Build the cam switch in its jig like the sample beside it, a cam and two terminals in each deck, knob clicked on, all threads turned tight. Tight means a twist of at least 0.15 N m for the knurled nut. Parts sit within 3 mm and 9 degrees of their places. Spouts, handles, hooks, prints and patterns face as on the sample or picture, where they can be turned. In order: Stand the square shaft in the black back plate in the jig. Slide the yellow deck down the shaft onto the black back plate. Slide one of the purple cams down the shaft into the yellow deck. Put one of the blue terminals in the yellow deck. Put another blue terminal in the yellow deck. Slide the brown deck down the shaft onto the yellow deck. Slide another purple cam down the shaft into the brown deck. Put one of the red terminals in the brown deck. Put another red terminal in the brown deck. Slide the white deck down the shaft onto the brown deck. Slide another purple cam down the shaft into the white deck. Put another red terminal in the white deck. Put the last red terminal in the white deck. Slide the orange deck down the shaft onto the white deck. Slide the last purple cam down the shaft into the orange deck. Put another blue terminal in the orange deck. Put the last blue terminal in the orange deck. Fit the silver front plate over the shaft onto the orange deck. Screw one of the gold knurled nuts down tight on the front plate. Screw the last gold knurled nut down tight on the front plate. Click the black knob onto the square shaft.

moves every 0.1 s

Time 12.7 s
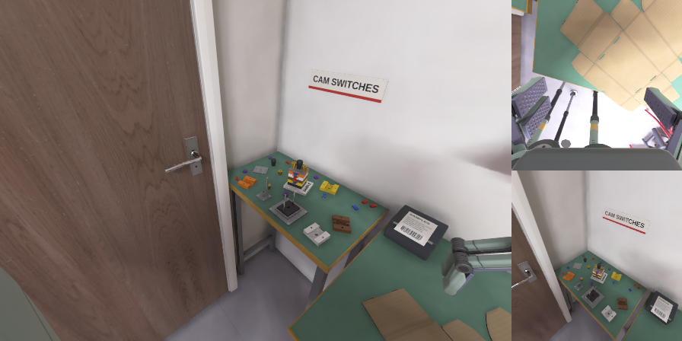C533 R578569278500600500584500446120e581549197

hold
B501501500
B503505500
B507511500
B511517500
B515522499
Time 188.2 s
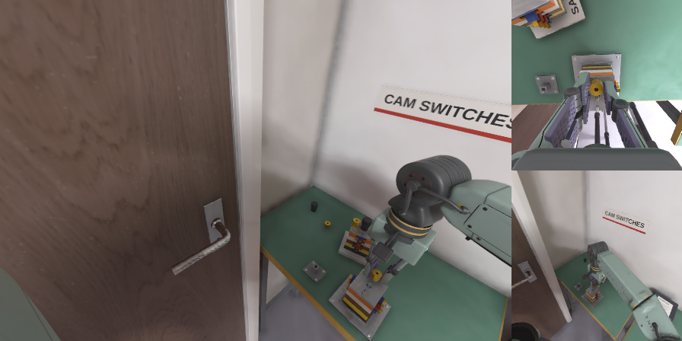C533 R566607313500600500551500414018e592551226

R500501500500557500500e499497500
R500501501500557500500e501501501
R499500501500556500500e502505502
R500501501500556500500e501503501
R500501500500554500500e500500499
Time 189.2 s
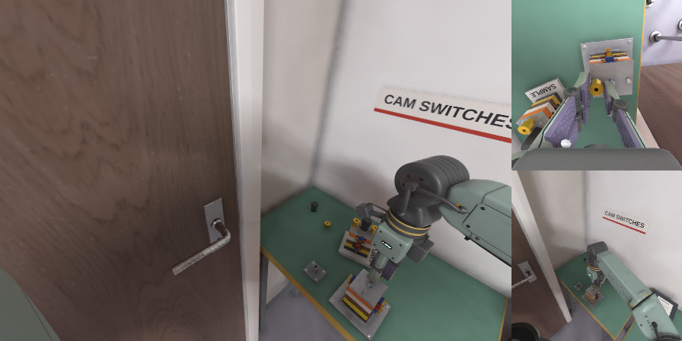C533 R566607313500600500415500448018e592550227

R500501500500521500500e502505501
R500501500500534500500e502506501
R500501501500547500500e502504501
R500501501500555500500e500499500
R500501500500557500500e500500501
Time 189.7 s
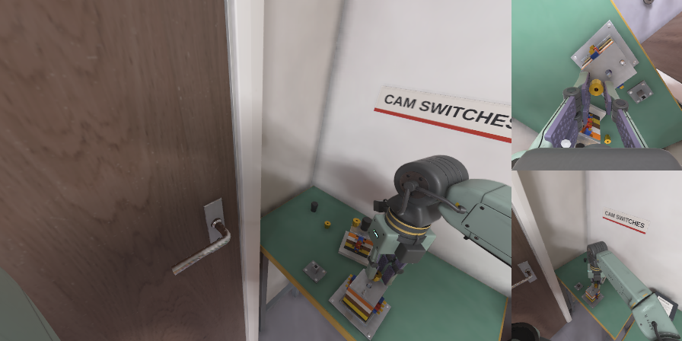C533 R566607313501600500401501513018e592550227

R500501500500557500500e499498500
R500501500500556500500e502505501
R500501500500556501500e500501500
R501501500500556501500e501503500
R500501500500558500500e499497499
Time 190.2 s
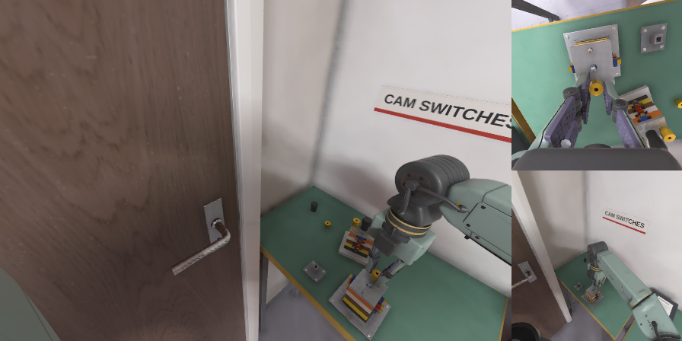C533 R566607313500600500459500591018e592551227

R500501500500555500500e501503501
R500501500500541500500e501503500
R500501500500527500500
R500501500500520500500
R500501500500519500500e498495499
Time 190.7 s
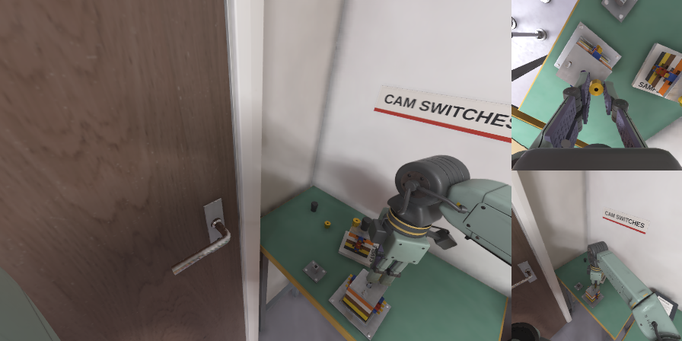C533 R566607313500600500526500596018e592550227

R500501500500519500500e501503501
R500501500500520500500e504509501
R500501500500533500500
R500501500500543500500e494487498
R500501500500533500500
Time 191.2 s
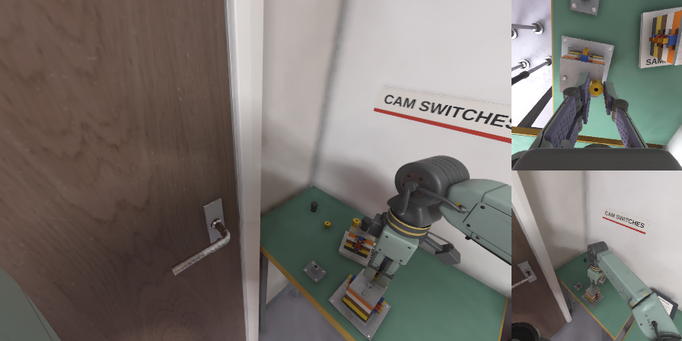C533 R566607313500600500572500570018e591548226

hold
hold
hold
R500501500500477500510
R500501500500454500500
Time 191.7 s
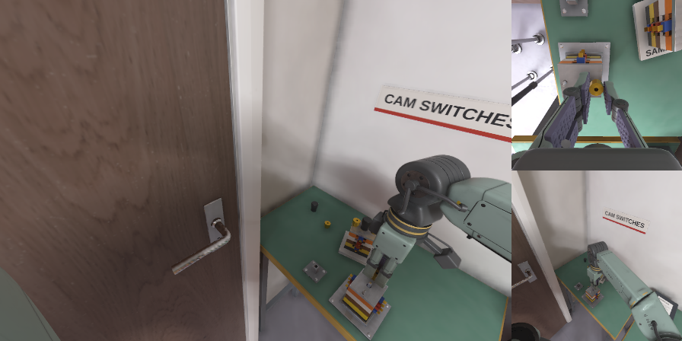C533 R566607313500600500572500570020e591548226

R500500500500443500500
R500500500500442500500e510526506
R499500500500441500500
R500500500500442500500
R500500500500442500500e502508503
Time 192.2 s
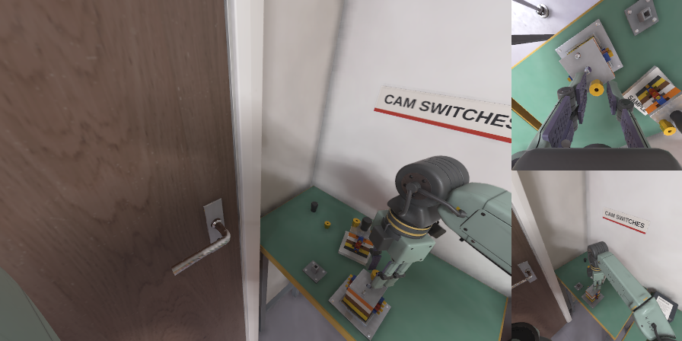C533 R566608313500600500486500599028e595561229

R500500500500443500500e501504502
R500500500500443500500e499496500
R500500500500443500500
R500500500500442500500e500500500
R499500500500442500500e500500499
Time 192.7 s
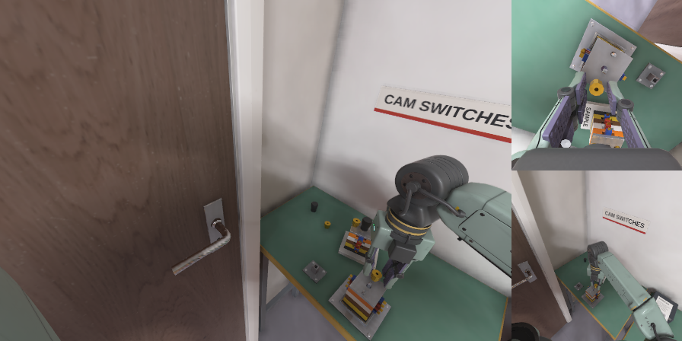C533 R566607313500600500408500538028e596562229

R500500500500443500500e499496498
R500500500500442500500e500499499
R500500500500443500500e501503500
R500500500500442500500e501502499
R500500500500441500500e501502499
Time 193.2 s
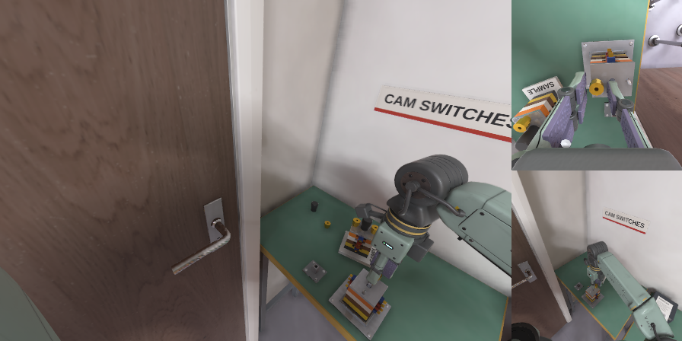C533 R566607313500600500426500433028e596561229

R500500499500441500500e499496497
R500500500500443500500
R501500500500442500500e500500499
R500500500500443500500e500500499
R500500500500442500500e499495497
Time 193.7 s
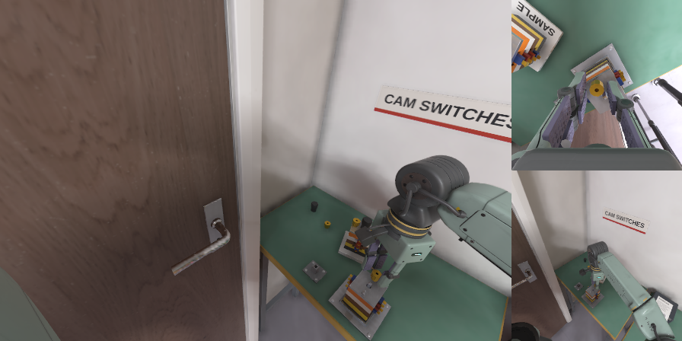C533 R566607313500600500522500402028e596561229

R500500500500443500500e500501500
R501500500500442500500e500500500
R500500500500441500500e500501501
R500500501500443500500
R500500501500443500500
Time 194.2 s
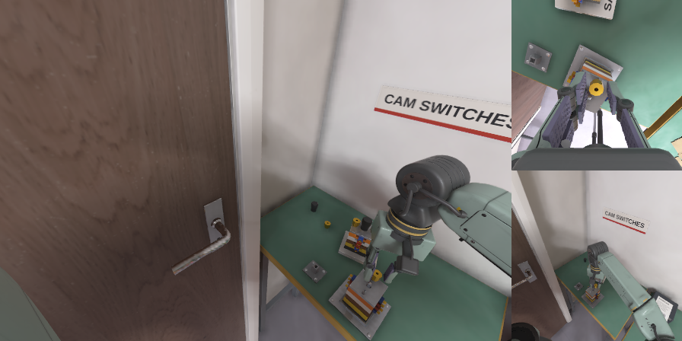C533 R566607313500600500595500470028e596563229

R500500500500450500485
R500500500500488500500
R500500500500531500500e497486496
R500500500500553500500
R500500499500557500500
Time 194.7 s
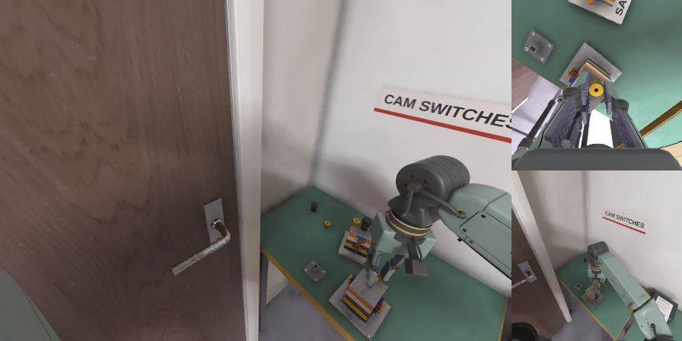C533 R566607313500600500595500468018e596563229

R500500499500557500500
R499500500500559500500e492475494
R499500500500559500500
R499500500500558500500
R500500500500557501500e496491499
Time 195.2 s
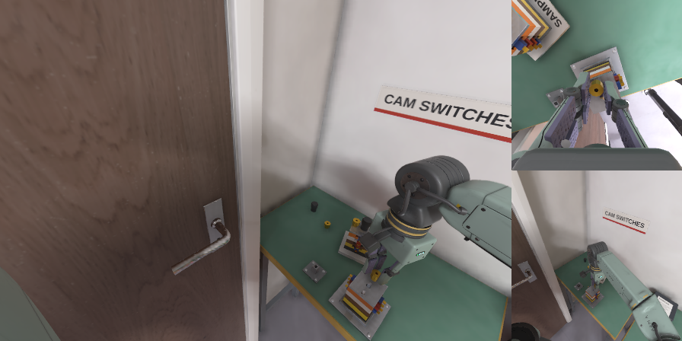C533 R566607313501600500520500402018e592550226

R500500500500557501500e501503501
R500500500500558500500e501503501
R499500500500559500500e501502500
R499500501500558500500e499497501
R500500501500558500500e500499501
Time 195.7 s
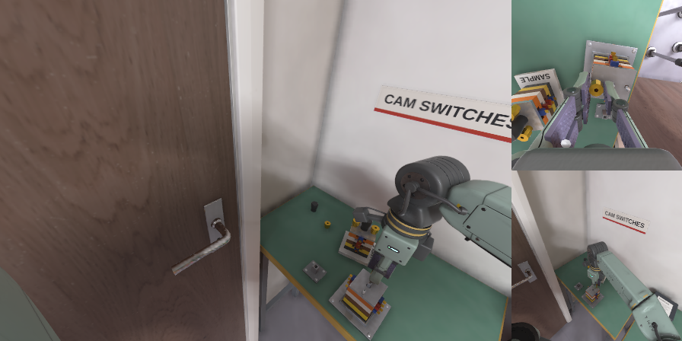C533 R566607313500600500425500434018e592550227

R500500501500557500500e500499500
R500500500500557500500e502505501
R500500500500558500500e499498500
R500500501500559500500e501502500
R500500501500558500500e499497500
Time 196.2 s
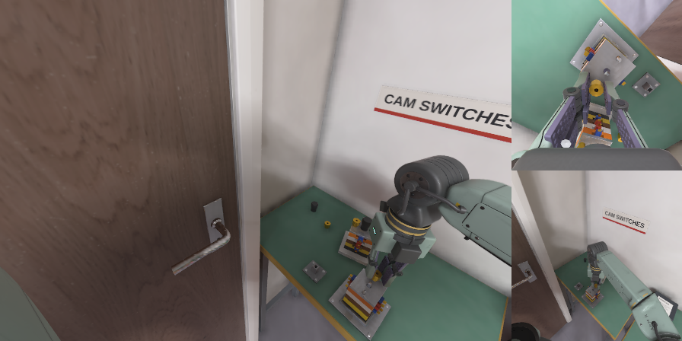C533 R566607313500600500402500521018e592550227

R500500501500558500500e501501500
R500500500500557500500e500500499
R500500500500559500500e501503500
R501500500500559500500e499499499
R501500500500558500500e501502499
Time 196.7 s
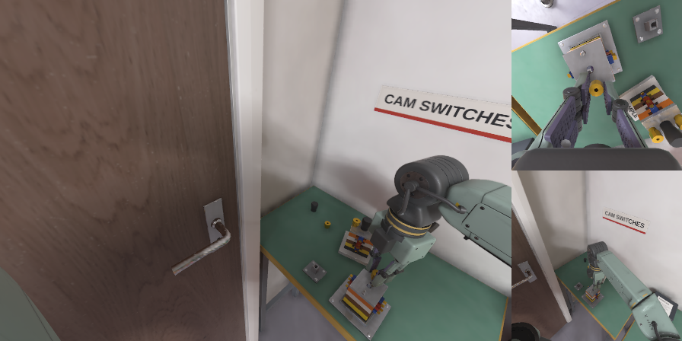C533 R566607313500600500480500598018e592550227

R501500500500557500500e499498499
R500500500500558500500e500500500
R500500500500559500500
R500500500500554500500e493484498
R501500500500535500500
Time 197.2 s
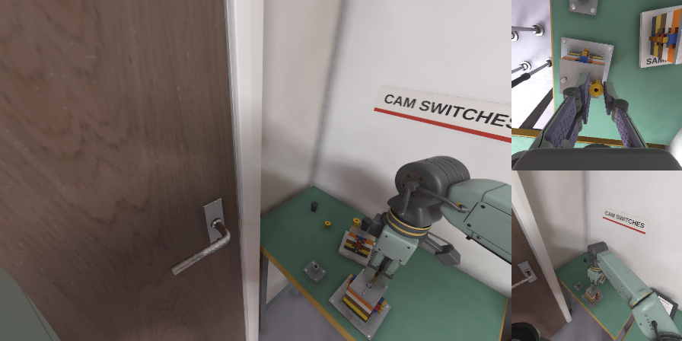C533 R566607313500600500574500568018e590547226

R500500500500513500500
hold
R500500500
R500500500500496500510
R500500500500477500500
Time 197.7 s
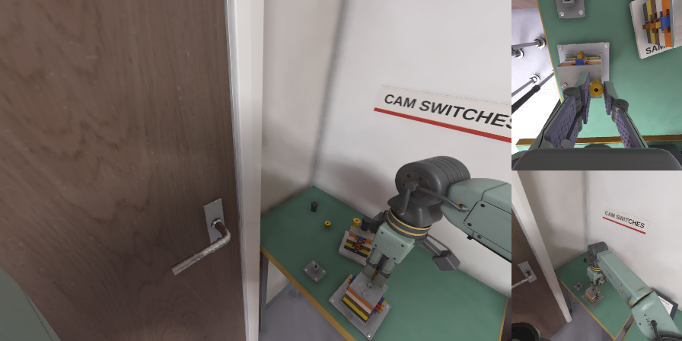C533 R566607313500600500580500560019e590546226

R500500500500456500500
R500500500500445500500
R500500500500442500500e510527506
R500500500500441500500
R500500500500442500500
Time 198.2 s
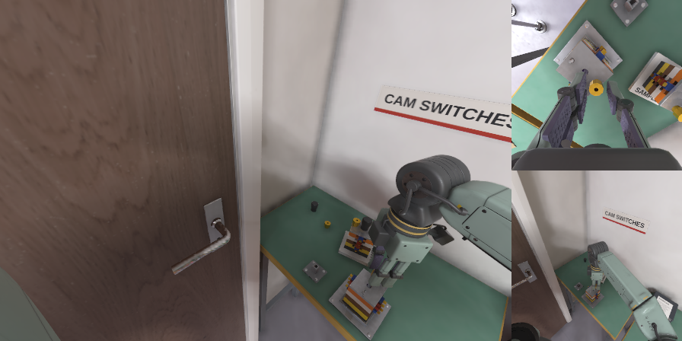C533 R566607313500600500499500600028e594557228

R499500500500442500500e504511504
R499500500500442499500e502505502
R500500500500442499500e500498499
R500500500500443500500e500500499
R500500500500442500500e501503500
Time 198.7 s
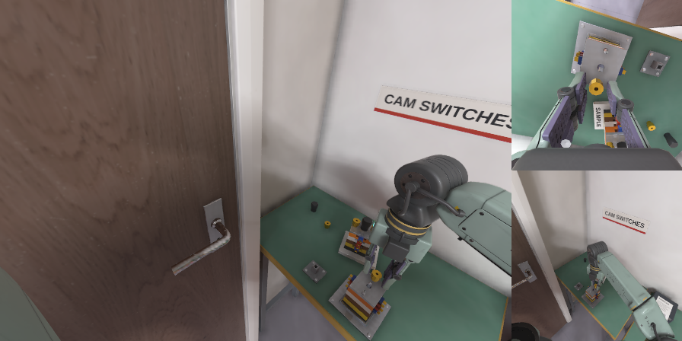C533 R566607313500600500413500549028e596561229

R500500500500443500500e500500499
R500500500500443500500e500499499
R500500499500442500500e499497498
R500500500500442500500
R500500500500442500500e500500499
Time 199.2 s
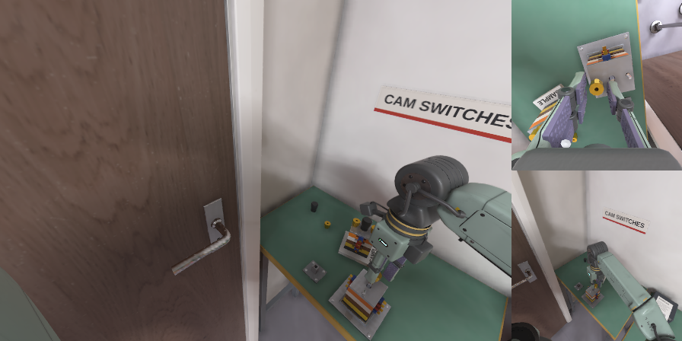C533 R566607313500600500414500449028e596562229

R500500500500443500500e500500500
R500500499500443500500e498494498
R500500500500443500500e500501500
R501500500500443500500e500500500
R500500500500443500500e501503500
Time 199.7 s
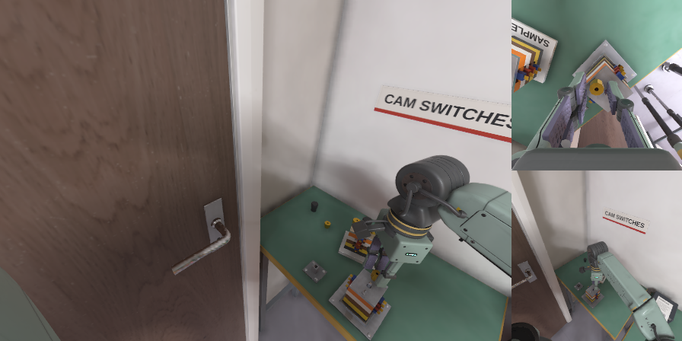C533 R566607313500600500500500400028e596561229

R500500500500441500500e499497499
R500500500500441500500e500500499
R501500500500443500500e501503501
R500500501500443500500e500499501
R500500501500442500500
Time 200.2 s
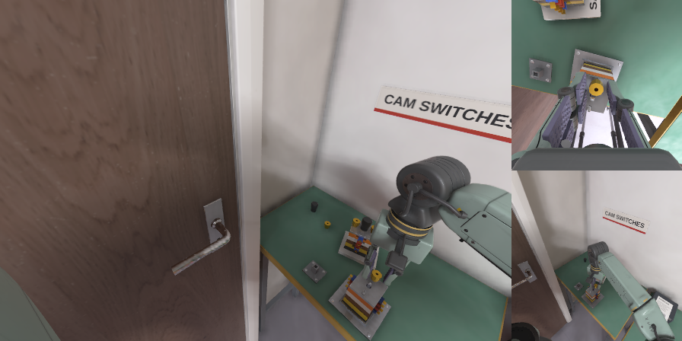C533 R566607313500600500586500449028e596561229

R500500500500441500500
R500500500500449500485
R500500500500489500500e500500501
R500500500500532500500
R500500500500553500500
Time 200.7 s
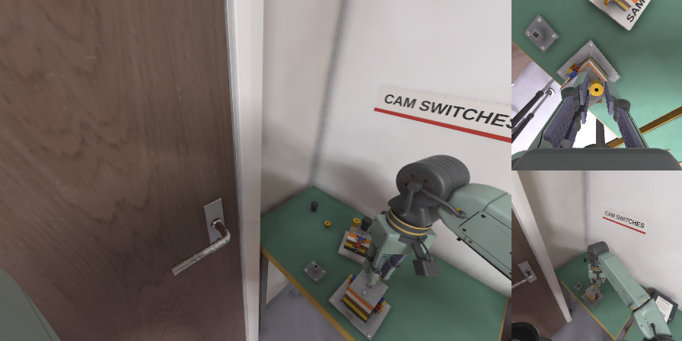C533 R566607313500600500599500489019e596564230

R500500500500558500500
R500500500500559500500
R500500500500555500500
R500500500500542500500
R499500500500527500500e495486496
